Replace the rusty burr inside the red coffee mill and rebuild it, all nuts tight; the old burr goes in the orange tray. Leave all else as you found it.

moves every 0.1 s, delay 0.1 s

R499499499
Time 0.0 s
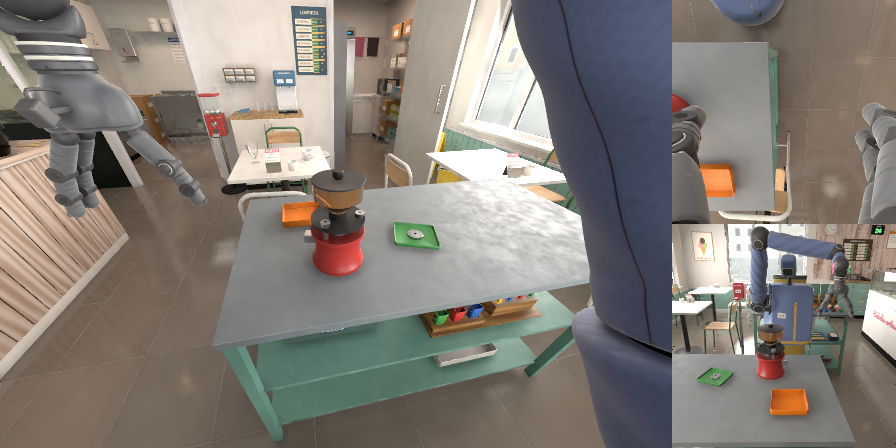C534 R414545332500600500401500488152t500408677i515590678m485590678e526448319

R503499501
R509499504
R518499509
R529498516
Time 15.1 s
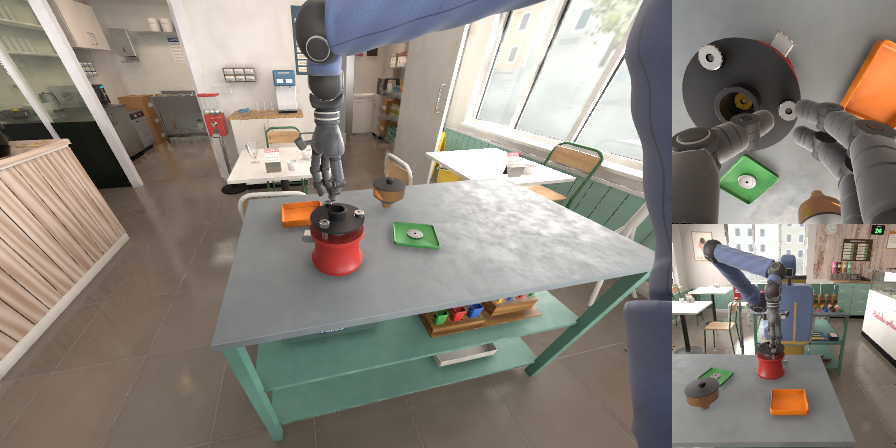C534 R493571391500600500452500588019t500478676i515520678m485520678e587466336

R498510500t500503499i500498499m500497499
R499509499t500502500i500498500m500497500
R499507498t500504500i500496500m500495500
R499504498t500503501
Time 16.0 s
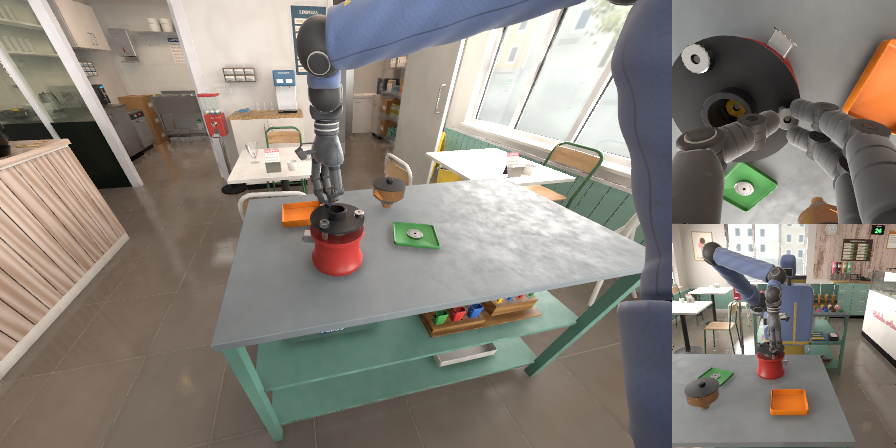C534 R492577392500600500452500588007t500485676i515515677m485514678e588469339

R500500499500479500500t500504499e498495497
R500500499500460500500
R500500499500453500500t500504499e494490493
R499501499500452500500
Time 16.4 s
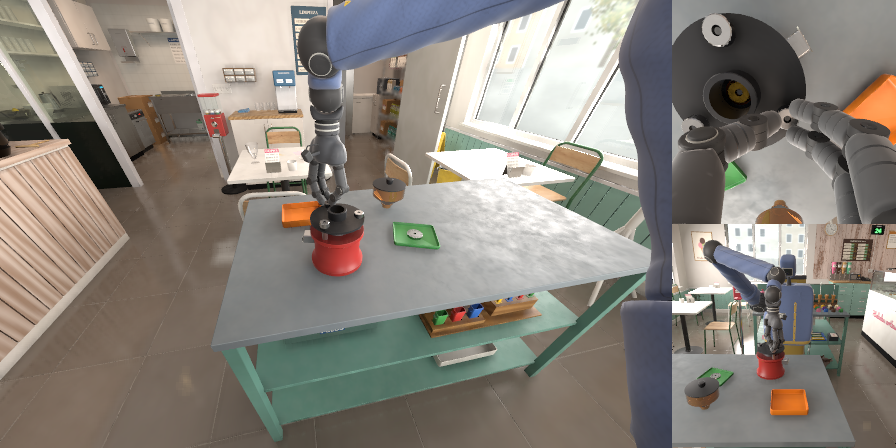C534 R493577392500600500421500561005t500486676i515514677m485513678e587467337

R499500499500451500500e492489492
R499501499500450499500
R499501499500451499500e491490492
R499501499500451500500
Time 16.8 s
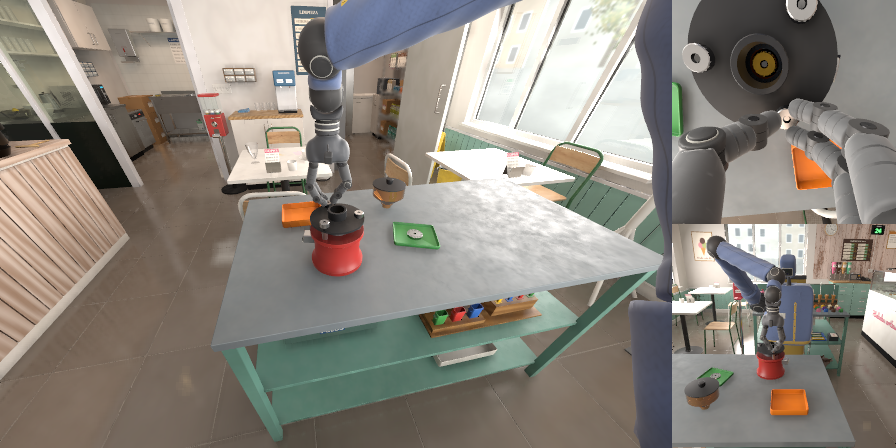C534 R493577392500600500400500492005t500486676i515514677m485513678e583461333

R499501499500451500500e491489492
R499501499500451500500
R498501499500452500500e488489491
R498501499500450500500
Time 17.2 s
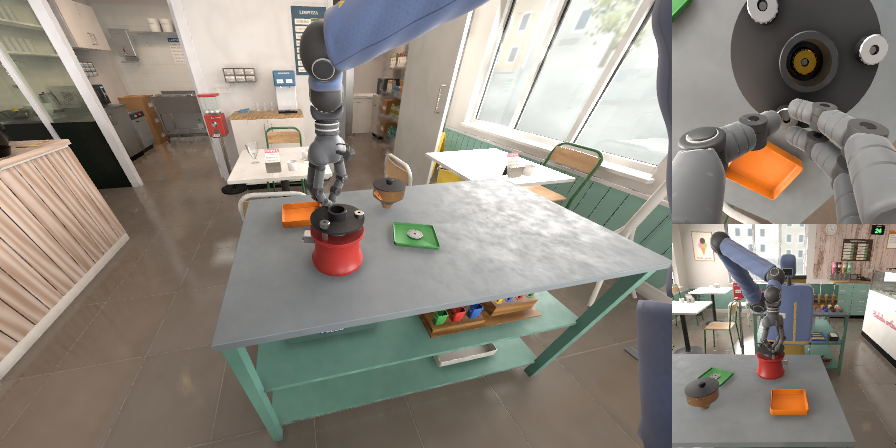C534 R493577393500600500426500433005t500486676i515513677m485512678e579456328

R498501499500450500500e486490490
R498501499500450500500
R497501498500449500500
R497501498500449500500e484488490
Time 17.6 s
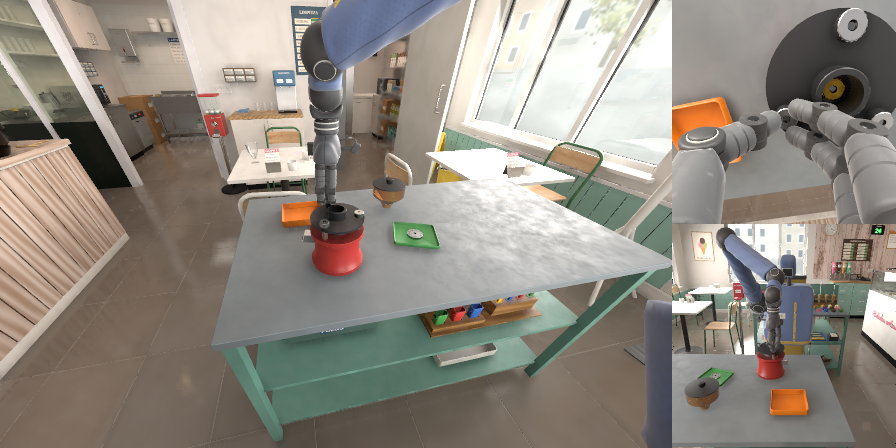C534 R492576393500600500502500400005t500486676i515513677m485512678e573450323

R498502498501449500500
R498502497501449500500
R498502497500449500500e481491488
R498502497500450500500
